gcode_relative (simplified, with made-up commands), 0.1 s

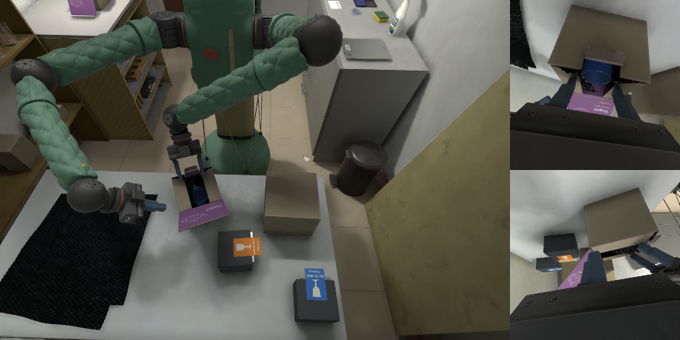R 860 -125 925, -22 65 -73, -95 -32 0, 0. L 720 -58 900, 64 22 -74, -32 95 0, 67. Base. Camera 1210 180 1657, -57 -1 -82, -4 100 1

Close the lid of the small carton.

T1 G91 G1 X16.9 Y7.9 Z-0.7 A3.1 B0.9 C0.0 S0.4
T2 G91 G1 X0.3 Y0.4 Z-0.2
